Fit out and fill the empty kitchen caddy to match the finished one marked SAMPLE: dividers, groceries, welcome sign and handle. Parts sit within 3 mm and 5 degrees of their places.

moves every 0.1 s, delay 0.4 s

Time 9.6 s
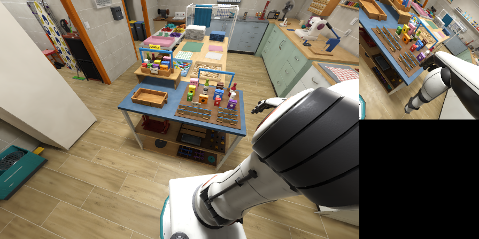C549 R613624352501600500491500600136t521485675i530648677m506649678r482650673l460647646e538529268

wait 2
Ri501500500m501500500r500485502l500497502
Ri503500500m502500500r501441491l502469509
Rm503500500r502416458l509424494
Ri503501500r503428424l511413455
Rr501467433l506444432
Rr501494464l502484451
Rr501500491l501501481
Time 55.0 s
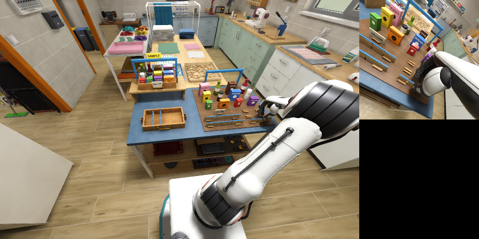C549 R643649386500600502491498600013t521549677i534584678m509584678r486557593l470556584e575545296

R499505499
hold
hold
hold
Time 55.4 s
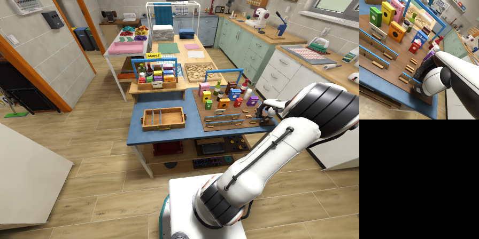C549 R643656386499600501491498600013t521549677i534584678m509584678r486557593l470556584e577547298

Rt500505500i500494500m500495500
hold
Ri500493499m500495500
Rt500504500i500493499m500495500
Rt500502500m500495500
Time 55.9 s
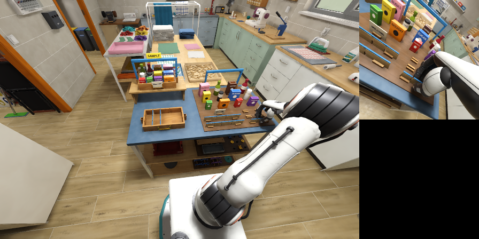C549 R643657386500600502491498600013t521549677i534584678m509584678r486557593l470556584e577547298

Rt500506498i499497499m499497499
Rt502522492i497491496m499492495r500501497l500500497
Rt504537484i495485493m498485491r500500496l500500496
R499493499t505540481i495481491m499482490r500500496l501500496
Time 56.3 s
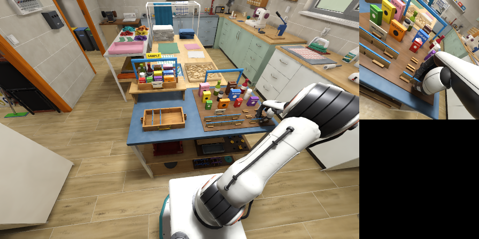C549 R643657386500600502491498600003t521554677i534578678m509578678r486557593l470556584e577547298

R498483497i495480491m499481490r500500496l501501496
R493474495r500500496
R485471492r500501496l501501497
R472473493500497500500r499501496l500501497
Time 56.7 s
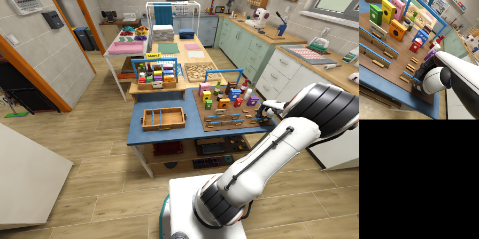C549 R643657386500600502491498600000t521556676i534576678m509576678r486557591l470556582e577547298

R460477495499493500500
R451484497498490500500r499501496l500501497
R448490499498488501500
R447494500498486501500r500501497l500501497
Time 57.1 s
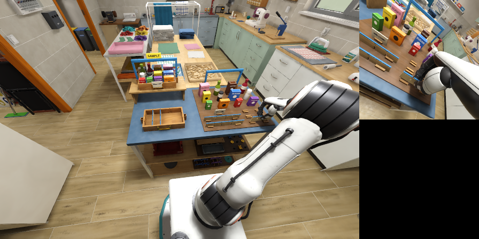C549 R640649384500600502491498600000t521557676i532576678m513576677r486557586l470557578e573543295

R447497501497485501500
R445497502497484501500m494481489r500502498
R446497502498483501500
R446497501498483501500
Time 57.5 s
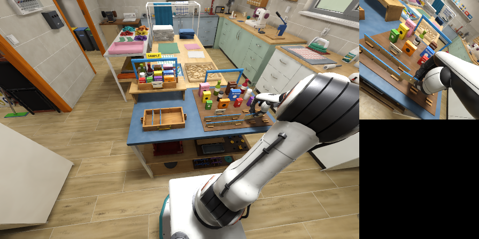C549 R621641384501600501478499597000t521557676i532576678m513576677r486558582l469558574e562537290

R447498501497482500500
R448498501497482500500
R449498501498482500500
R450498501498482500500
